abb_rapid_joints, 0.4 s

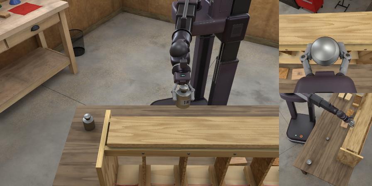R joints -65 104 115 20 -33 157, 381 799 1238, 19 84 -51, 98 -22 0, 50. Torso joints 839. Camera 672 1432 1862, -15 -74 -65, -97 22 -3
MoveAbsJ [-65.1,103.7,115.1,19.9,-33.0,156.9], vmax, fine, tool0;
g_MoveTo 50.5;
Set_torso [838.7];

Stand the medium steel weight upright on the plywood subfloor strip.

MoveAbsJ [-70.8,127.3,138.4,20.9,-33.3,155.6], vmax, fine, tool0;
g_MoveTo 40.6;
